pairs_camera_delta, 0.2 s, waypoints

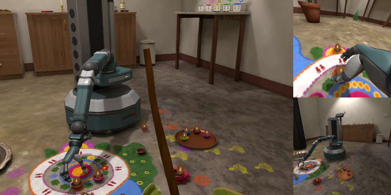R -332 371 1210, 40 91 -6, -66 25 -71, 67, tips 15 5 124, 21 88 125, 4 88 125. Base. Camera 815, 0 -95 -32

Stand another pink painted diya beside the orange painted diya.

position x=+19 y=-35 z=+1 rotation rx=+0.5 ry=-2.1 rz=-0.2 grip=+1 thumb thumb_x=+0 thumb_y=-1 thumb_z=+0 index index_x=+0 index_y=+0 index_z=+0 middle middle_x=+0 middle_y=+0 middle_z=+0
